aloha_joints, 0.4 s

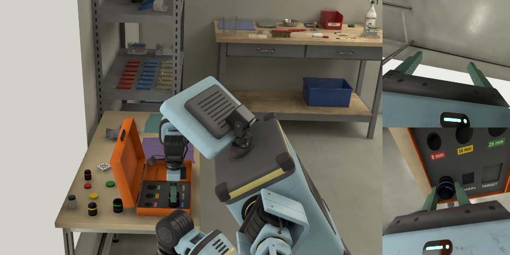R joints 139 41 -96 134 -76 85 -89, 355 -143 66, -1 0 -100, 1 -100 0, 40. L joints 144 94 -84 126 -77 109 -145, 346 446 142, 9 0 -100, 0 100 0, 110. Torso joints 333. Base. Camera 293 1414 1052, 0 -91 -41, -100 -1 3
[2.515, 1.632, -1.468, 2.196, -1.338, 1.902, -2.537, 1.00, 2.432, 0.724, -1.668, 2.340, -1.331, 1.490, -1.553, 0.36, 0.333, 0.000, 0.000, 0.000]

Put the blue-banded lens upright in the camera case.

[2.515, 1.633, -1.468, 2.197, -1.338, 1.902, -2.537, 1.00, 2.420, 0.721, -1.676, 2.345, -1.346, 1.484, -1.546, 0.32, 0.333, 0.000, 0.000, 0.000]
